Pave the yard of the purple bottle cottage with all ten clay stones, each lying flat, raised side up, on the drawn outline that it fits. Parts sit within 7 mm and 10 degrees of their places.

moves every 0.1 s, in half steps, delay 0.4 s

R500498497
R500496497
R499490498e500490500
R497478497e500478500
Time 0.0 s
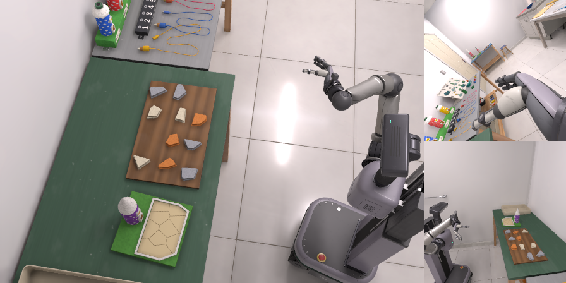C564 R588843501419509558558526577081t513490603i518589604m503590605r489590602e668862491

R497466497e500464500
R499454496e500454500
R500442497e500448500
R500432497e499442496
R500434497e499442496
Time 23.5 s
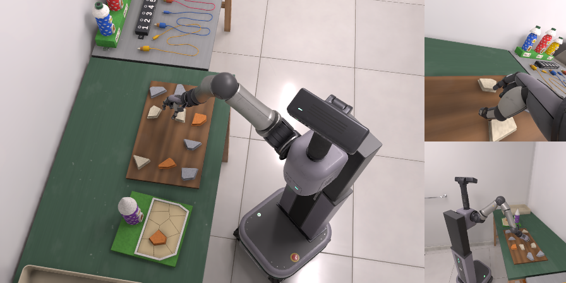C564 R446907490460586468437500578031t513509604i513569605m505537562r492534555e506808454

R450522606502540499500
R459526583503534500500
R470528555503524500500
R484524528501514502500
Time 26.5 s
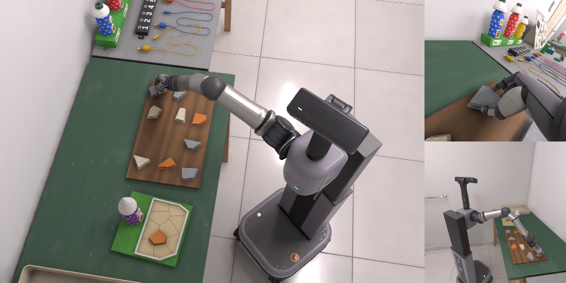C564 R431918525451587488476500597022t513515604i513562605m505537557r492534551e497831467

R541472371502546499500
R546486367500550500500
R548494365500550500500
R548500365500550500500
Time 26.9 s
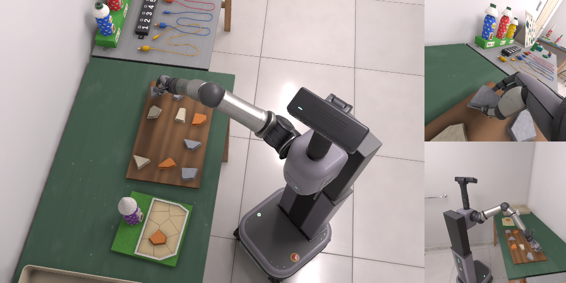C564 R434910516450587494489500599022t513515604i513562605m505537555r492534549e495824455

R548504363500550500500e538528347
R547510361500550500500
R546518367500550500500
R541526373500550500500
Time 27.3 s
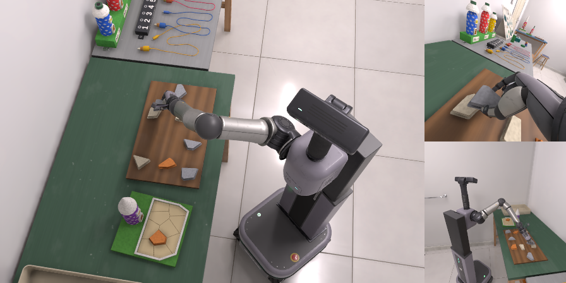C564 R441907496450586508516500599022t513515604i513562605m505538553r492535547e493823424

R536534393499544498500
R525538420499534498500
R518538449499522498500
R508530475
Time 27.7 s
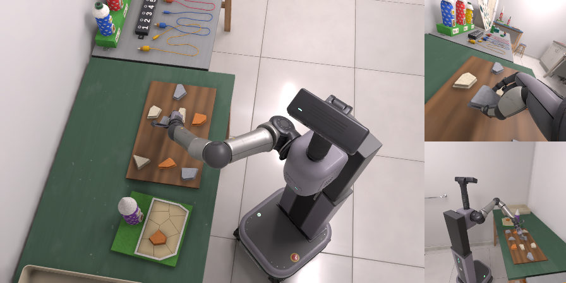C564 R448909474454586522542500591022t513515604i513562605m505538553r492535547e500828400

R505524491
R503522497
R504520499
R503516500
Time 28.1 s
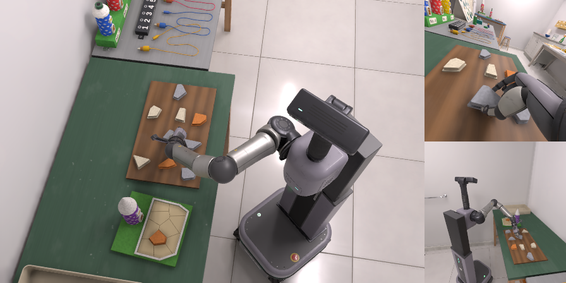C564 R452915462459586530558500581022t513515604i513562605m505538553r492535547e504835390

R502510499
hold
hold
hold
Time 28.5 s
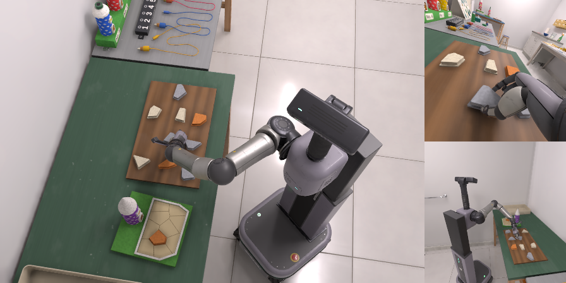C564 R452919461460587530559500581022t513515604i513562605m505538553r492535547e503838390

hold
Rt501504500i500496500
Rt499500500i500499500
Rt500499500i500501500
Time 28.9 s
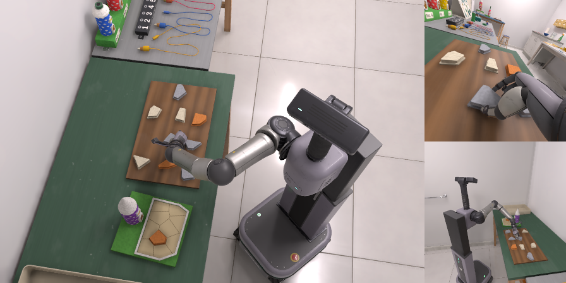C564 R452920461460587530559500581022t513515604i513562605m505538553r492535547e503839390

Rt500497500i500503500
hold
hold
Rm500499504r500499503
Ri500501500m500499506r500499505
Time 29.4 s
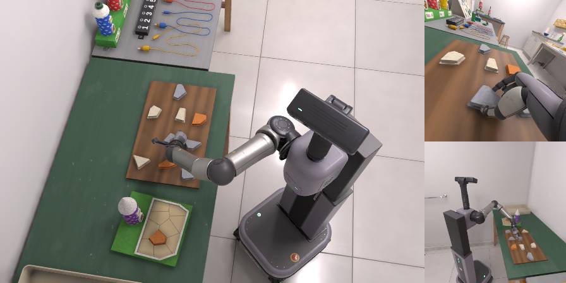C564 R452920461460587530559500581024t512514604i513564605m505538553r492535547e503839390

Rm500499506r500499506
Ri500501500m500500505r500500505
R502494499r500500503
R503486497m500500502
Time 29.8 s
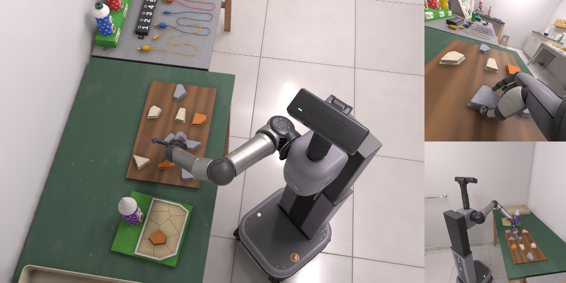C564 R452920461460587530559500581027t513512605i513566605m505537555r492534549e503839390

R500474497500498500500t500493500i500508500r500500501
R496462493m500500501
R482452484497492497500
R462446466498484494500i500502500
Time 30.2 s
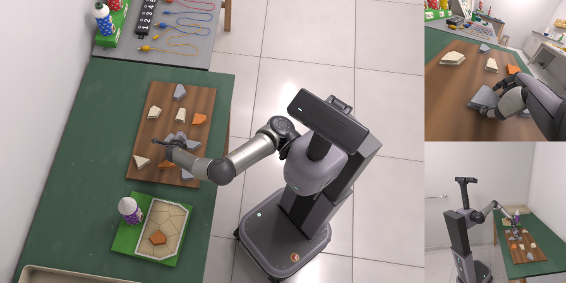C564 R452920461460587530559500581027t513512605i513566605m505537561r492534555e503839390

R438448450495476491500
R418456435494470489500
R406470427493468488500e485490523
R400486422493466488500e476504527
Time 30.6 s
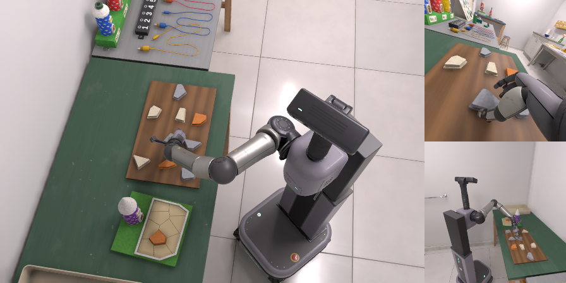C564 R450914460460587528557500582037t512505605i513574605m505536562r492534555e504836389

R401500423495466488500e468518531
R406512427495466488500e464534529
R421522438497472490500e466540528
R444528453496478493500e471540521
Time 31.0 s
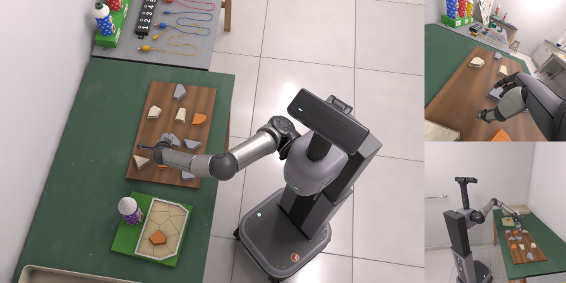C564 R437908449462590519543499590038t512505604i513574605m505536562r492534555e504832391

R466530471496486495500
R486524486
R495516494
hold
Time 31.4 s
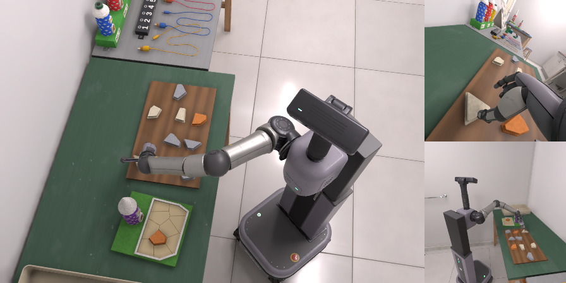C564 R422910438466593510527499596038t512505604i513574605m505536562r492534555e499836396

hold
hold
hold
hold
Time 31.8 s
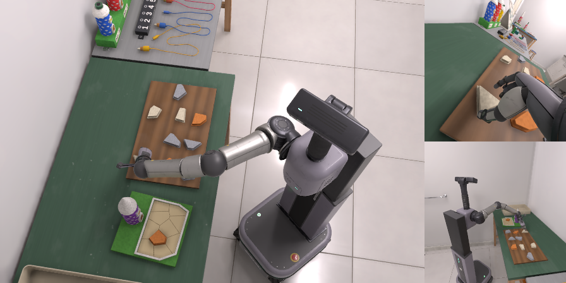C564 R419914435467594508522500597038t512505604i513574605m505536562r492534555e496840398

hold
R504496502
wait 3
R504506499
R504512499
R504522499
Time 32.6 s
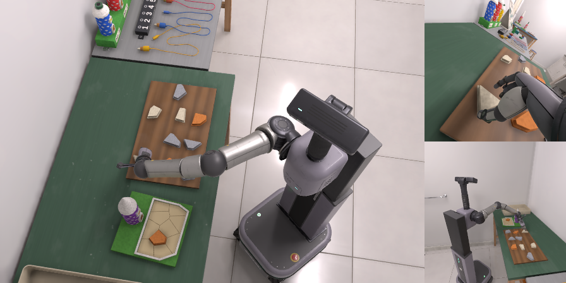C564 R419914435467594507522500597038t512505604i513574605m505536562r492534555e496841398

R503524500501498502500t500504500i500496500
R503522500t500505500i500495500
R503516500i500495500
Rt500504500i500495500
Rt500504500i500495500
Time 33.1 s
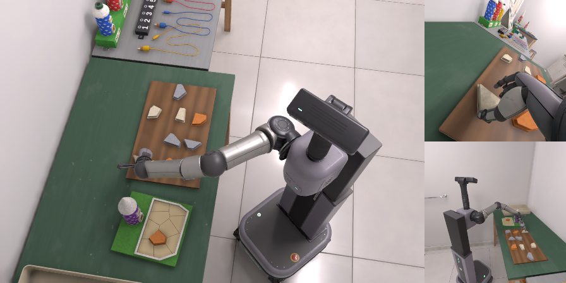C564 R419916435467594507522500597038t512505604i513574605m505536562r492534555e496842398

Ri500498500
Ri500497500
Rt501507499i501493499m500500498r500500498
Rt501508499i501492499m500500497
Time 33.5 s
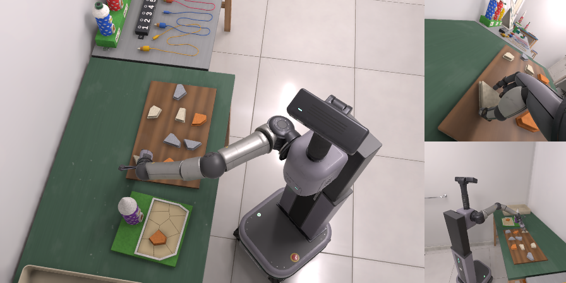C564 R419919435466594508521500598031t512509605i513569605m505536562r492534555e496844398

R502496499t501509499i501491499r500500497
R504488499i500491499m500500497
R504474499m500500497r500500498
R506460498500496500500r500500498
R508450491500488500500m500500497r500500498
R516446482500476500500
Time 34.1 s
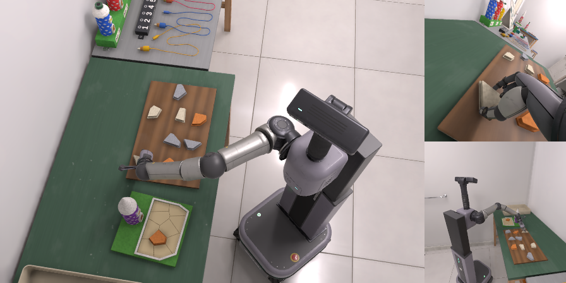C564 R419920435466594508521500598028t513511604i513567605m505537560r492534553e496844398

R521450472501464502500t500509499m500500498r500500498
R529458466501456502500m500500498r500500498
R532470461500452500500
R534482459500450500500
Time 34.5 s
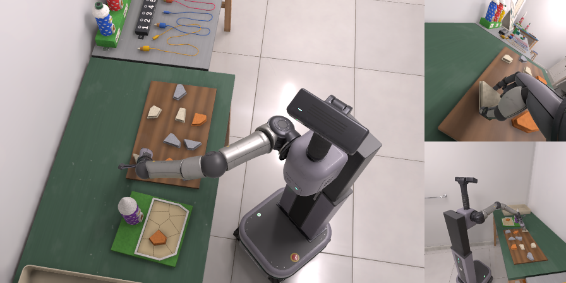C564 R420915435466594507519500598028t513511604i512567605m505537557r492534551e497840397

R534492459500448500500m500501499r500501499
R533496458500448500500
R533498458500448500500
R533498458500450500500
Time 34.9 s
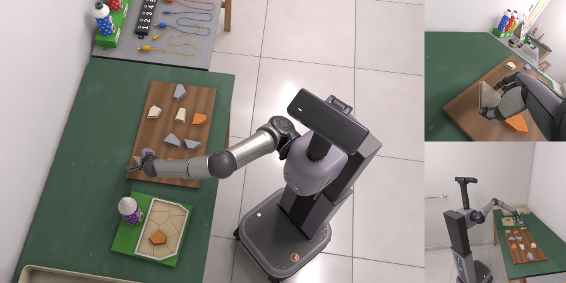C564 R423908430465594499498500600028t513511604i512567605m505537554r492534549e504830392

R534498457500450500500r500501499
R534498457500450500500
R533498458500450500500
R531498456500448500500
